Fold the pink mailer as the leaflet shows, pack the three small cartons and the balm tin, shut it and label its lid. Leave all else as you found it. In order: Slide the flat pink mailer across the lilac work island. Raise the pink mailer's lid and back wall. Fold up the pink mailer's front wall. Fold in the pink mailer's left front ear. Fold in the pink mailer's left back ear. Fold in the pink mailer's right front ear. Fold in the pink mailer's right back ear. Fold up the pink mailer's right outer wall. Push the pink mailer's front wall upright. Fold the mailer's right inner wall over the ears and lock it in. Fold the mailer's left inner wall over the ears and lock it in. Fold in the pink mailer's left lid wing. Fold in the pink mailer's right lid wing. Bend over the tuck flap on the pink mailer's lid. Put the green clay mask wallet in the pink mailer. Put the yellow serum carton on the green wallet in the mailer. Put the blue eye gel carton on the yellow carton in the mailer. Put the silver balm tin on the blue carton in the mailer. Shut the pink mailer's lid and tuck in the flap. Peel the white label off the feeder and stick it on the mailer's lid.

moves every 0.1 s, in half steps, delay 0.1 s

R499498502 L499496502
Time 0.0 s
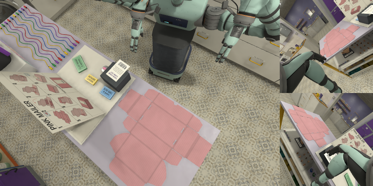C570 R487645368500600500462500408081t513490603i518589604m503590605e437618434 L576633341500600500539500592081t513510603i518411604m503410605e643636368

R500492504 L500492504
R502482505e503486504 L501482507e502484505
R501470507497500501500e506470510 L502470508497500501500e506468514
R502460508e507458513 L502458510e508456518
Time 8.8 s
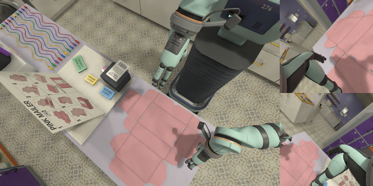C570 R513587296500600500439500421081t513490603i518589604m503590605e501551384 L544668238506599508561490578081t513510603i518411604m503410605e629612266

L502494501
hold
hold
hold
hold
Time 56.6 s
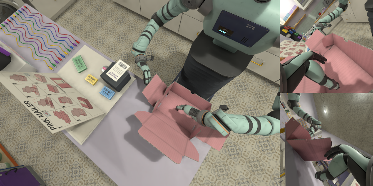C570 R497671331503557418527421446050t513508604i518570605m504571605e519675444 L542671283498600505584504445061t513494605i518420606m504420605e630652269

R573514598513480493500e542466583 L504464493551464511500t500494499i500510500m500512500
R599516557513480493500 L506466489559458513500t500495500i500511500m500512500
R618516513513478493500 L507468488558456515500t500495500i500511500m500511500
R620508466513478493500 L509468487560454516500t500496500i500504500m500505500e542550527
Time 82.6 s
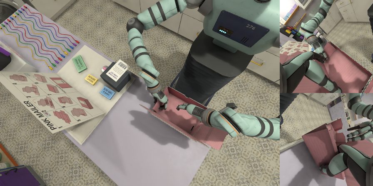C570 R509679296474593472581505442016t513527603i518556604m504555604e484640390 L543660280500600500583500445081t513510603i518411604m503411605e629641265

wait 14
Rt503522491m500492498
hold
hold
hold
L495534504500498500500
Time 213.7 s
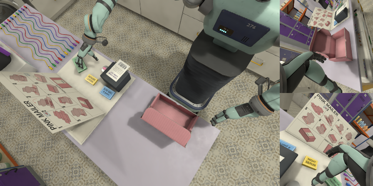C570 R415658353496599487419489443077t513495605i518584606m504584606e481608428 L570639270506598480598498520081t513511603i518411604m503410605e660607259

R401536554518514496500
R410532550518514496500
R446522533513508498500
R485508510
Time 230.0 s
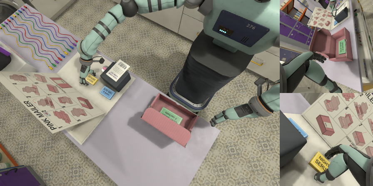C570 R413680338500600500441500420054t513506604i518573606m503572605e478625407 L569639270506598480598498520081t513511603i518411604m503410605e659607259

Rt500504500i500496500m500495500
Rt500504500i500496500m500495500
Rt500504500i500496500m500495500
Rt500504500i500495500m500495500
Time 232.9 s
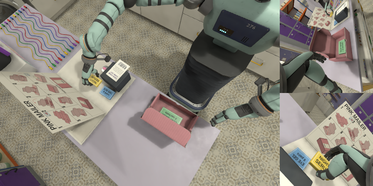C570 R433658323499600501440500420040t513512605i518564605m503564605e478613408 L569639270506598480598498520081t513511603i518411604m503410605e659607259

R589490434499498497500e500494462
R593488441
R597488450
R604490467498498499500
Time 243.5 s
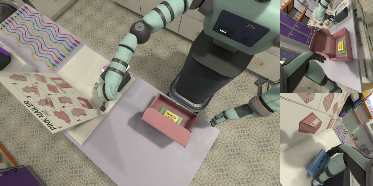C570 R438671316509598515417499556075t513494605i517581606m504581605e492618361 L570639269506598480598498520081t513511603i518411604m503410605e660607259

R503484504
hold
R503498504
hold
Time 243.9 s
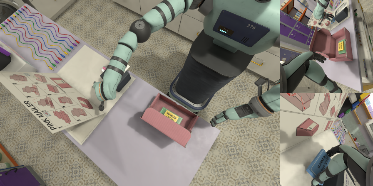C570 R438670316509598515417499556075t513494605i517581606m504581605e492617361 L570639269506598480598498520081t513511603i518411604m503410605e660607259

hold
R522482480
R541470456500498500500
R551466450500486500500
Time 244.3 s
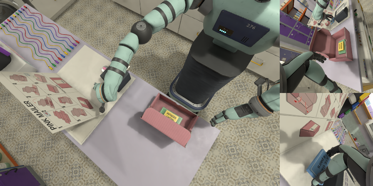C570 R442667311509598515417499555075t513494605i517581606m504581605e495616357 L569639270506598480598498520081t513511603i518411604m503410605e660607259

R556466455500468500500e494474506
R559470470500444500500e465468545
R561476487498426499500e452472569
R566478504498414499500e450480585
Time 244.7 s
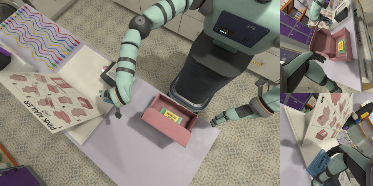C570 R454662303502598518402499519075t513494605i517581606m504581605e489610366 L570639269505598481598499520081t513511603i518411604m503410605e660607259

R573480516498406499500
R575482524501402498500t499508502i500494501
R576482527501400498500
R575484529501400498500
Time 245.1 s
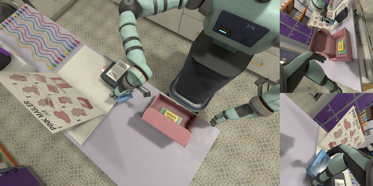C570 R470658307490598515415499448075t512493604i518581606m504581605e480608387 L570639269505598480598499520081t513511603i518411604m503410605e660607259

R574484531500400500500
R574484531500398500500
R574486531501398498500
R574486528501400498500
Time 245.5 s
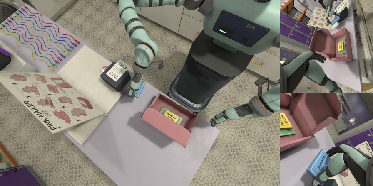C570 R486656313482598504475500403075t512494604i518581606m504581605e478609405 L570639270505598480598498520081t513511603i518411604m503410605e659607259

R574484523498400499500
R572486514498400499500
R572490500500400500500
R572492484500410500500
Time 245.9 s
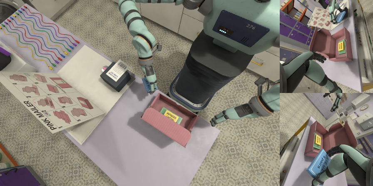C570 R502654315484598491550500413075t512494604i518581606m504581605e478610409 L570639270506598480598498520081t513511603i518411604m503410605e659607259

R570494471499424497500
R566496461499450497500
R561498453500478500500
R550502445
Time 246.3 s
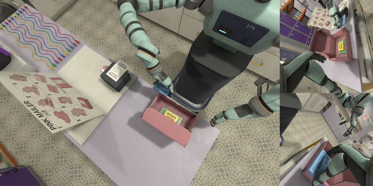C570 R517653307490599486579500439075t512494604i518581606m504581605e478615394 L569639269506598480598498520081t513511603i518411604m503410605e659607259

R540504438
R527508433
R515512429
R507522431t501508502
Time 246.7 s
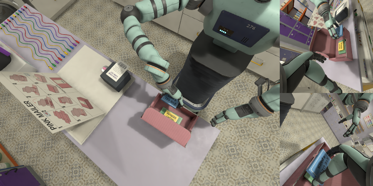C570 R523656291490599487580500439075t512494604i518581606m504581605e483617378 L570639269506598480598498520081t513511603i518411604m503410605e659607259

R504534437
R502548454
R502562476
R500560491
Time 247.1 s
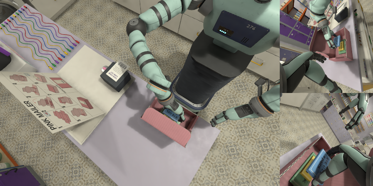C570 R524667281490599487580500439075t513493604i518581606m504581605e488625369 L570639269506598480598498520081t513511603i518411604m503410605e659607259

R498544499
R499528502
R499518502
R501508503
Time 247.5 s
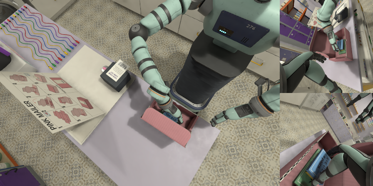C570 R524675280490599486579500439075t513494604i518581606m504581605e489629368 L570639269506598480598498520081t513511603i518411604m503410605e659607259

hold
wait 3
R499496502
R497496501
hold
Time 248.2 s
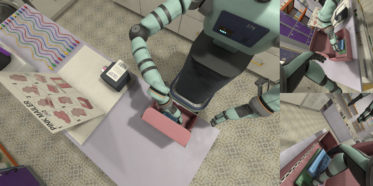C570 R524675280490599486579500439075t513494604i518581606m504581605e489630369 L570639269506598480598498520081t513511603i518411604m503410605e659607259

hold
hold
Rt500503501i500497500m500499500
Rt500499500i500501500m500501500
hold
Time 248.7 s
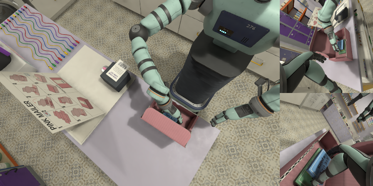C570 R524675280490599486579500439077t513492604i518581606m504582605e489630368 L570639269506598480598498520081t513511603i518411604m503410605e659607259

Rt500499500i500502500m500502500
Rt500498499i500502500m500502500
Ri500503500m500504500
Ri500504499m500506500
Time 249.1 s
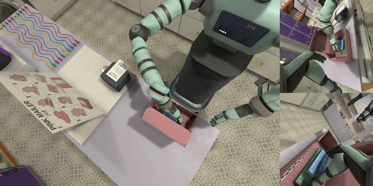C570 R524675280490599486579500439081t513490603i518585606m504584605e489630368 L570639269506598480598498520081t513511603i518411604m503410605e659607259

Ri500504499
Rt500499500
Ri500503499
hold
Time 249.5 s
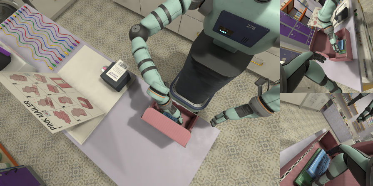C570 R524675280490599486579500439081t513489603i518588604m504589605e489630368 L570639269506598480598498520081t513511603i518411604m503410605e659607259

hold
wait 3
R500448509e492466502
R499400520
R498402551
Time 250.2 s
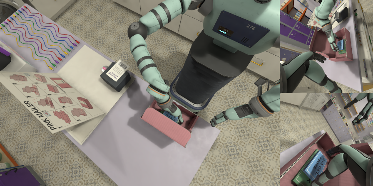C570 R523665282490598486579500439081t513489603i518589604m504589605e487623370 L570639269506598481598498520081t513511603i518411604m503410605e659607259

R493428585501504498500t500503501i500497501m500497500
R478454604500520496500t500508501i500492501m500491500
R463474607501534494500t500506501i500494501m500499500
R438488594504544493500t500506502i500496501m500497500
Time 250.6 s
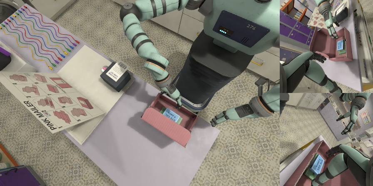C570 R519654302490599487570498428075t513496604i518582606m504584605e479614391 L570639270505598481598499520081t513511603i518411604m503410605e660607259

R416496577504548493500t500502500i500499500m500498500
R403500566501548494500t500504500i500497500m500495500
R399500562501548494500m500495500
R397500561504548493500t500499500i500501500m500499500
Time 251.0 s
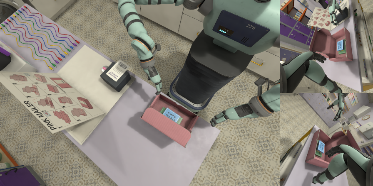C570 R498654318491599491538496408068t513500605i518579606m504580605e478609414 L570639270505598480598498520081t513511603i518411604m503410605e659607259

R398502559503548495500t500504500i500498500m500498500
R398502559502548496500t500501500i500500499
R398500559502548496500i500501500
R398500559501548494500t500505500i500497500m500497500
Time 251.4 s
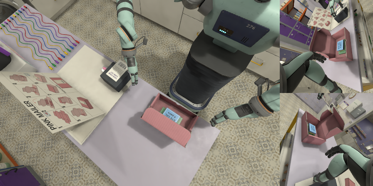C570 R475655331493600496502496400066t513501605i518579605m504579605e482604428 L569639270506598480598498520081t513511603i518411604m503410605e659607259

R399500557501548494500t500501500i500498500m500499500
R398500559503548495500t500504500i500495500m500498500
R400500560502548496500t500497500i500501500m500501500
R401502558502548496500
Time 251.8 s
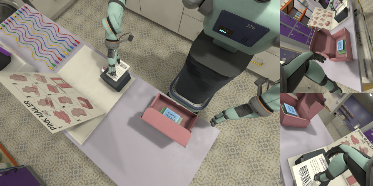C570 R452655344497600499465498406060t513504605i518576606m504577605e485600435 L569639270506598480598498520081t513511603i518411604m503410605e659607259

R405510556502546496500e500500500
R421540546502538496500e495510493
R444564533501524498500e490522485
R473546517500512500500
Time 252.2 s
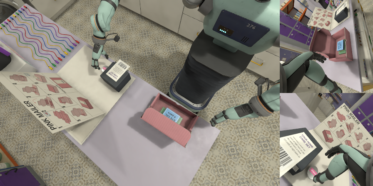C570 R434664354501600500440500420065t513501605i518578606m504578605e484602434 L569639270506598480598498520081t513511603i518411604m503410605e659607259

R494514503
hold
hold
hold
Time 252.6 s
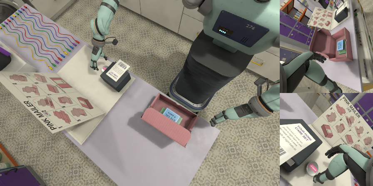C570 R433666355500600500439500421065t513501605i518578606m504578605e484603434 L569639270506598480598498520081t513511603i518411604m503410605e659607259

hold
R504498497
hold
hold
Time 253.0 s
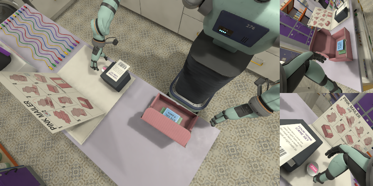C570 R433666354500600500439500421065t513501605i518578606m504578605e484603434 L569639270506598480598498520081t513511603i518411604m503410605e659607259

hold
R508524502t500499500i500501500m500501500
R510552503
R508552502
R504540500
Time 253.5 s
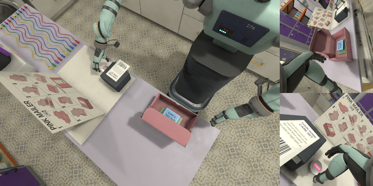C570 R434674355500600500439500421066t513500605i518579606m504579605e483606433 L569639270506598480598498520081t513511603i518411604m503410605e659607259

R503526499
R504516502
hold
R502498501
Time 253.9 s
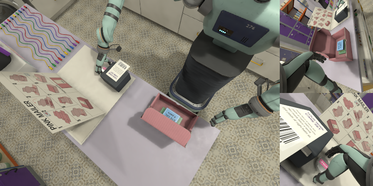C570 R434680355500600500439500421067t513500605i518579606m504579605e483608432 L569639270506598480598498520081t513511603i518411604m503410605e659607259

hold
Rt500503500i500497500m500495500
hold
Ri500497500m500495500
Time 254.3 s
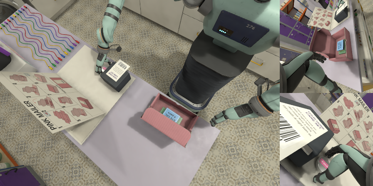C570 R434680355500600500439500421062t513502605i518577606m504575605e482608432 L569639270506598480598498520081t513511603i518411604m503410605e659607259

Rt500503500i500497500m500495500
Ri500497500m500495500
Ri500497500m500495500
Rt500503500i500497500m500495500
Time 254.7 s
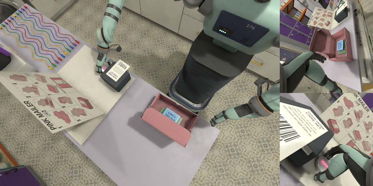C570 R434680355500600500439500421055t513504605i518573606m504570605e482608432 L569639270506598480598498520081t513511603i518411604m503410605e659607259

Ri500497500m500495500
Ri500497500m500495500
Rt500503500i500496500m500495500
Rm500495500
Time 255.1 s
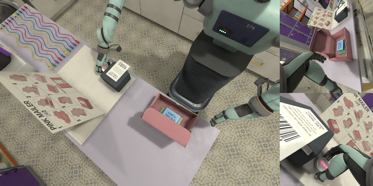C570 R434680355500600500439500421047t513507605i517569606m504564605e482608432 L569639270506598480598498520081t513511603i518411604m503410605e659607259

Rt500503500i500496500m500495500
Rt500503500i500495500m500495500
Rt500498500i500495500m499500500
Ri500494500
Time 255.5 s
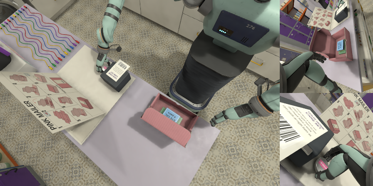C570 R434680355500600500439500421042t513508605i517564606m504561606e482608432 L569639270506598480598498520081t513511603i518411604m503410605e659607259

Ri500494499
Ri500493500
Rt500501500i500498500m500499500
Rt500506499i500498499m501498499
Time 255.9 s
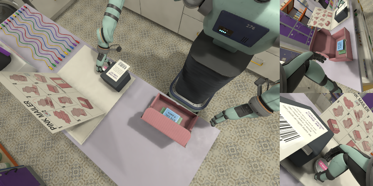C570 R434680355500600500439500421042t513505605i518559606m503561606e482608432 L569639270506598480598498520081t513511603i518411604m503410605e659607259

Rt501511499i500496498m501496499
R504490500i500495498
R504480500t500510499i500492498m500495499
R502462501i500491499
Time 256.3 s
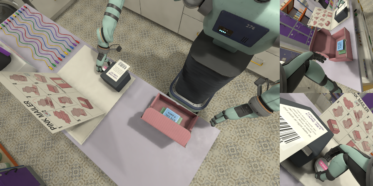C570 R434678354500600500439500421039t513508604i518560605m504559605e483607433 L569639270506598480598498520081t513511603i518411604m503410605e659607259

R502444501
R502450501t501511500i499493499
R502474501
hold
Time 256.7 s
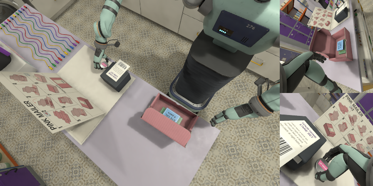C570 R434670355500600500439500421039t513507604i517558605m504558605e484604434 L570639270506598480598498520081t513511603i518411604m503410605e659607259

hold
hold
hold
R504448500
R507402499
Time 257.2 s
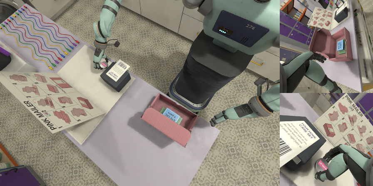C570 R434669355500600500439500421039t513507605i517558605m504558605e484603435 L569639270506598480598498520081t513511603i518411604m503410605e659607259

R526396489
R550414474
R573448457500498500500
R590482446
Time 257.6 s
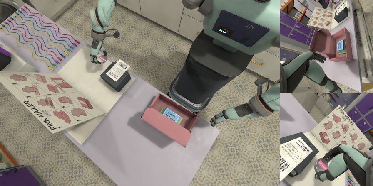C570 R442649350500600500439500421039t513507605i517558605m504558605e486598436 L570639270506598480598498520081t513511603i518411604m503410605e659607259

R597500445501498498500
R598502444
R598502444498498499500
R599504446498498499500e482510449
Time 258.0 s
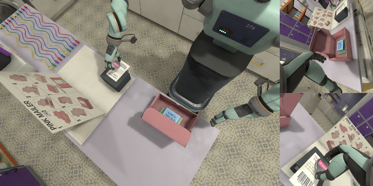C570 R462649338500600501440500420039t513507605i517558605m504558605e483600429 L569639270506598480598498520081t513511603i518411604m503410605e659607259

R599504446499498497500
R600502444
R600504444501498498500
R597504445
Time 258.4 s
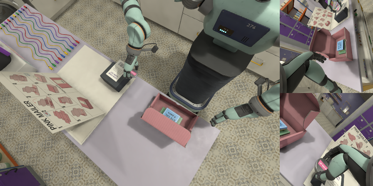C570 R484651326500600500441500419039t513507605i517558605m504558605e479603414 L570639270506598480598498520081t513511603i518411604m503410605e659607259

R597504445498498499500
R597502445499496497500
R599502446
R595504442
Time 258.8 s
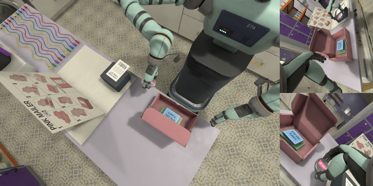C570 R505652313500600500443501418039t513507605i517558605m504558605e479606392 L569639269506598480598498520081t513511603i518411604m503410605e659607259

R581508430
R563512416498498499500
R539516405
R516524402
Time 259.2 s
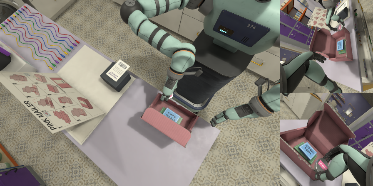C570 R522655295500600501443501418039t513507605i517558605m504558605e487609369 L570639269506598480598498520081t513511603i518411604m503410605e659607259

R505550419
R499570443
R497560471
R497542494
